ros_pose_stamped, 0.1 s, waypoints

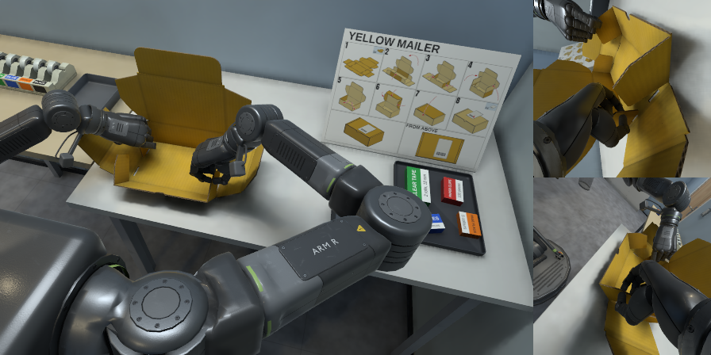R 426 -117 65, 0 1 -100, -3 100 1, 0, tips 18 38 105, 20 53 104, 6 45 67, -9 40 59, -21 40 54. L 526 105 35, 55 2 -84, -3 100 0, 0, tips 18 -38 106, 19 -51 108, 6 -45 63, -10 -43 56, -22 -42 51. Base. Camera -53 -335 712, 63 12 -77, 22 -97 3
right_pose: {position: {x: 0.4257, y: -0.1170, z: 0.0649}, orientation: {x: -0.015, y: 1.000, z: 0.003, w: 0.002}}
right_gripper: {position: 0.0000}
right_thumb: {thumb_x: 0.0177, thumb_y: 0.0380, thumb_z: 0.1051}
right_index: {index_x: 0.0195, index_y: 0.0528, index_z: 0.1042}
right_middle: {middle_x: 0.0063, middle_y: 0.0448, middle_z: 0.0669}
right_ring: {ring_x: -0.0093, ring_y: 0.0399, ring_z: 0.0591}
right_little: {little_x: -0.0210, little_y: 0.0396, little_z: 0.0535}
left_pose: {position: {x: 0.5259, y: 0.1053, z: 0.0351}, orientation: {x: -0.015, y: 0.958, z: 0.005, w: 0.286}}
left_gripper: {position: 0.0000}
left_thumb: {thumb_x: 0.0183, thumb_y: -0.0376, thumb_z: 0.1065}
left_index: {index_x: 0.0193, index_y: -0.0512, index_z: 0.1085}
left_middle: {middle_x: 0.0064, middle_y: -0.0450, middle_z: 0.0627}
left_ring: {ring_x: -0.0098, ring_y: -0.0431, ring_z: 0.0561}
left_little: {little_x: -0.0221, little_y: -0.0416, little_z: 0.0508}
base: {forward: 0.0000, left: 0.0000, turn_left: 0.000}

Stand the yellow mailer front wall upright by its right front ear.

right_pose: {position: {x: 0.4549, y: -0.1102, z: 0.0549}, orientation: {x: -0.015, y: 1.000, z: 0.002, w: 0.001}}
right_thumb: {thumb_x: 0.0196, thumb_y: 0.0542, thumb_z: 0.0954}
right_index: {index_x: 0.0215, index_y: 0.0412, index_z: 0.0984}
right_middle: {middle_x: 0.0063, middle_y: 0.0448, middle_z: 0.0639}
right_ring: {ring_x: -0.0104, ring_y: 0.0409, ring_z: 0.0572}
right_little: {little_x: -0.0206, little_y: 0.0398, little_z: 0.0528}
left_pose: {position: {x: 0.5258, y: 0.1056, z: 0.0330}, orientation: {x: -0.015, y: 0.947, z: 0.004, w: 0.321}}
left_gripper: {position: 0.0011}
left_thumb: {thumb_x: 0.0191, thumb_y: -0.0547, thumb_z: 0.0971}
left_index: {index_x: 0.0237, index_y: -0.0332, index_z: 0.0930}
left_middle: {middle_x: 0.0063, middle_y: -0.0438, middle_z: 0.0643}
left_ring: {ring_x: -0.0100, ring_y: -0.0425, ring_z: 0.0560}
left_little: {little_x: -0.0218, little_y: -0.0416, little_z: 0.0507}
base: {forward: 0.0002, left: -0.0003, turn_left: 0.000}
